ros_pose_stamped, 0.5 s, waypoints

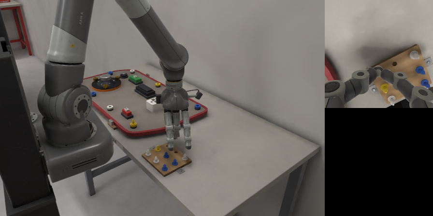R 417 -24 933, -4 -9 -99, -40 -91 10, 6, tips 0 -16 175, 30 105 172, 0 13 177, -30 104 172. Base. Camera -52 -757 1516, 43 76 -48, 86 -50 -2
pose: {position: {x: 0.4170, y: -0.0243, z: 0.9330}, orientation: {x: 0.978, y: -0.203, z: -0.009, w: 0.049}}
gripper: {position: 0.0056}
thumb: {thumb_x: 0.0000, thumb_y: -0.0156, thumb_z: 0.1750}
index: {index_x: 0.0303, index_y: 0.1047, index_z: 0.1719}
middle: {middle_x: 0.0000, middle_y: 0.0133, middle_z: 0.1774}
ring: {ring_x: -0.0303, ring_y: 0.1036, ring_z: 0.1722}
base: {forward: 0.0000, left: 0.0000, turn_left: 0.000}

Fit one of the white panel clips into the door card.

pose: {position: {x: 0.4679, y: 0.0773, z: 0.9531}, orientation: {x: 0.977, y: -0.207, z: -0.006, w: 0.054}}
gripper: {position: 0.0000}
thumb: {thumb_x: 0.0000, thumb_y: -0.0060, thumb_z: 0.1713}
index: {index_x: 0.0303, index_y: 0.1010, index_z: 0.1740}
middle: {middle_x: 0.0000, middle_y: -0.0014, middle_z: 0.1708}
ring: {ring_x: -0.0303, ring_y: 0.0984, ring_z: 0.1752}
base: {forward: -0.0001, left: 0.0000, turn_left: 0.000}
